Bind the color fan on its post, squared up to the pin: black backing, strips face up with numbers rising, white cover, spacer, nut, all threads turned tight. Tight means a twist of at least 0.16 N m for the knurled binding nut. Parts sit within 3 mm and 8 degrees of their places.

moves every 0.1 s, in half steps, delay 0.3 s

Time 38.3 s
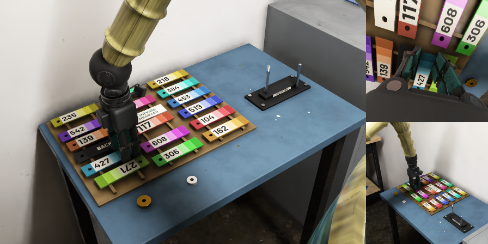C540 R458678435501600505556504417039e524522413

hold
R500500500
R498488499500502500500
R496476498497500501500
R496470495496500503473
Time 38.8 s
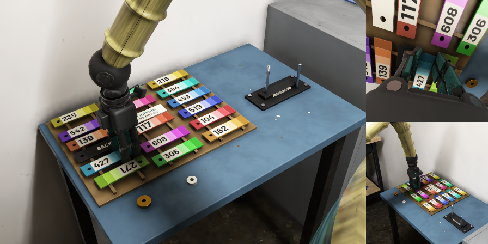C540 R458679435501600504556503417038e525523414

R488478489495500502500
R475490483
R464498477497500501500e484508496
R462502474e476512494
R469508477500500500500e472512493
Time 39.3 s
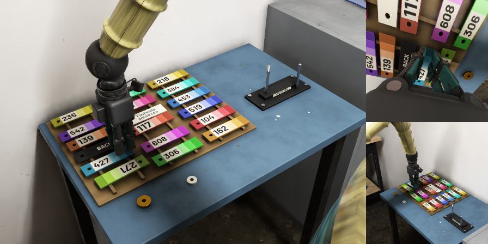C540 R456674433500600501555500417011e528521414

R479516485
R490520493
R497518496
R500510500
R501506498
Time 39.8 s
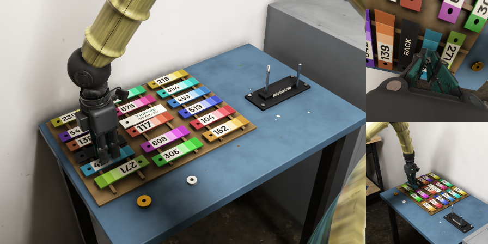C540 R448676428500600500555500417012e522524413

R503504495
R505504491
R507504490
R507504490
R505500496
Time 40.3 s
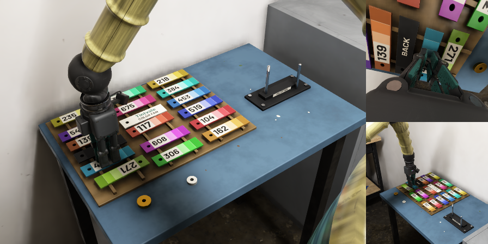C540 R448678427500600500555500417012e520525412

R502494501
R494486512
R485480524e514506512
R475486541e511520517
R469494552e504530518
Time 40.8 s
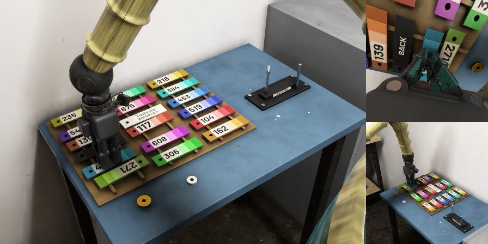C540 R449677426500600500555500417012e520524411

R472502546
R481510533
R490512515
R496514503
R500512500
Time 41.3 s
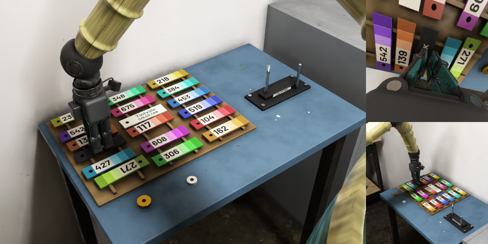C540 R443675438500600500555499417012e522529415

R500508500
R502504496
R503504495
R503504495
R504504493
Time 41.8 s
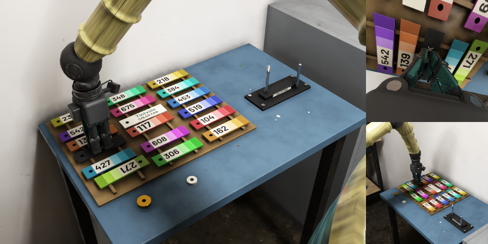C540 R442678439500600500555500417012e520532416

R505500496
R504496497498500499531
R501488498
R500482500
R500484500
